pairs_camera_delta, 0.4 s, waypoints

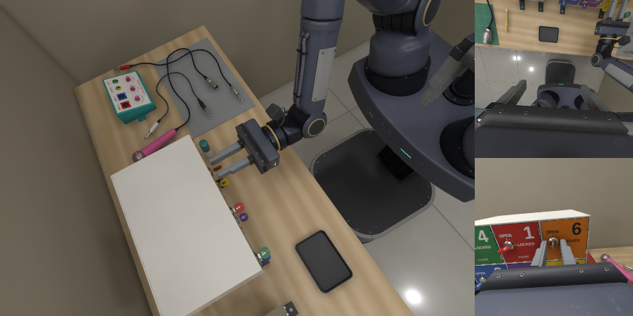R -40 19 594, -87 48 -10, -47 -79 40, 26. L 261 -29 303, 12 40 91, -48 -78 40, 110. Camera 1563, -11 -40 -91

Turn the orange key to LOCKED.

R: position x=+0 y=+0 z=+0 rotation rx=-0.2 ry=+0.2 rz=+0.0 grip=-26 | L: position x=+0 y=+0 z=+0
